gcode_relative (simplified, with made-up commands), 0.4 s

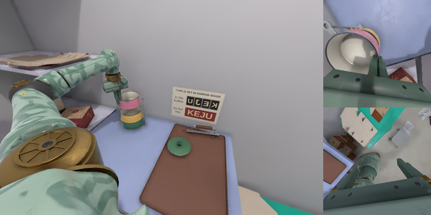R 405 -248 269, 0 0 -100, 0 -100 0, 110. L 284 662 177, 1 1 -100, -100 1 -1, 3. Base. Head 54 33. Camera 134 73 505, 49 68 -54, 81 -59 0

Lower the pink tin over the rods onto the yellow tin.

T2 G91 G1 X0.8 Y-0.6 Z-17.7 A-0.3 B0.1 C-0.1 S0.0
